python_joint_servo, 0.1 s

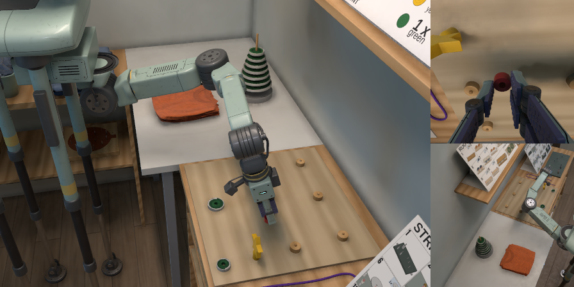R joints 5 106 92 85 90 89 88, 672 -427 884, 28 0 -96, -3 100 -1, 21. Torso joints 597. Base. Camera 450 -1233 1728, 8 80 -60, 99 -10 0
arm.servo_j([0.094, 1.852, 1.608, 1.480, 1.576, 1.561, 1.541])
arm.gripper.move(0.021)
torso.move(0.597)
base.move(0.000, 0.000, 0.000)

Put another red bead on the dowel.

arm.servo_j([-0.049, 1.893, 1.558, 1.596, 1.530, 1.585, 1.548])
arm.gripper.move(0.012)
